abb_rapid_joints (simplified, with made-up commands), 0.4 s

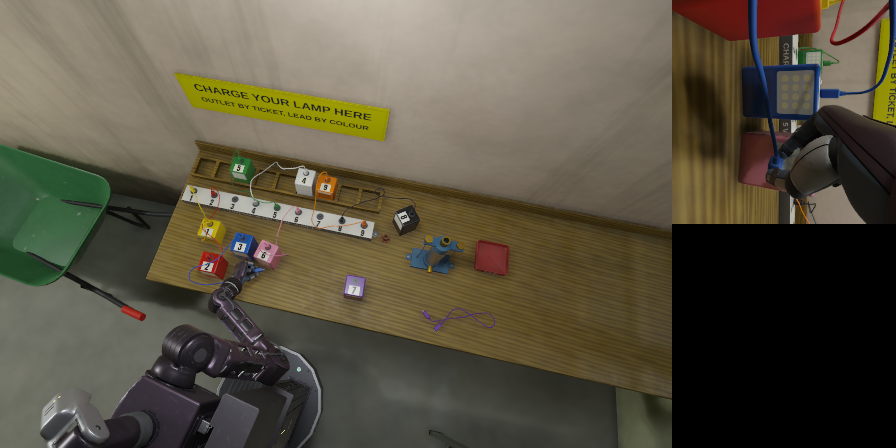R joints -33 2 30 124 -38 -75 21, 138 -454 70, -50 -48 -73, 61 -78 9, 3, tips 13 27 104, 14 48 106, 6 38 53, -8 34 48, -18 34 44. Torso joints 814. Base. Camera -281 -251 1387, 16 -34 -93, -92 -38 -1
MoveAbsJ [-33.5,2.2,29.8,124.3,-37.8,-74.9,21.1], v10, fine, tool0;
g_MoveTo 3.1;
Set_thumb [12.9,27.2,103.9];
Set_index [13.8,47.8,105.6];
Set_middle [5.6,38.0,52.9];
Set_ring [-8.2,34.3,48.0];
Set_little [-18.0,33.8,43.8];
Set_torso [813.7];
Set_base [0.0,0.0,0.0];

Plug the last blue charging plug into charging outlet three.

MoveAbsJ [-38.8,3.2,36.0,134.7,-22.5,-69.9,27.9], v150, fine, tool0;
g_MoveTo 0.0;
Set_thumb [15.6,47.6,95.7];
Set_index [17.7,27.0,96.3];
Set_middle [5.6,37.9,52.7];
Set_ring [-8.2,34.4,47.7];
Set_little [-18.1,34.8,42.8];
Set_base [-0.1,0.0,0.0];
